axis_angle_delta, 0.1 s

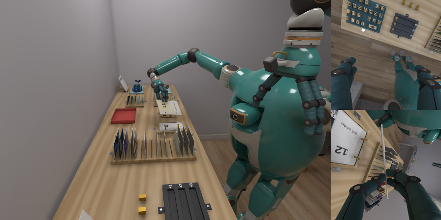R 368 -408 196, -4 84 -54, -29 50 81, 0, tips 0 -7 145, 12 7 146, -12 7 146. L 328 292 407, 0 0 -100, 0 -100 0, 126, tips 0 75 145, 12 -74 147, -12 -74 147. Base. Camera 707 560 580, -31 -86 -40, -94 34 0

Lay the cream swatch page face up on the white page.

right position: -2.0 -2.6 -2.7; rotation: 0.67 0.36 -0.65 13.1; thumb: 0.0 1.5 -0.7; index: 0.0 -1.2 -0.6; middle: 0.0 -1.1 -0.5
base: 0.0 0.0 0.0
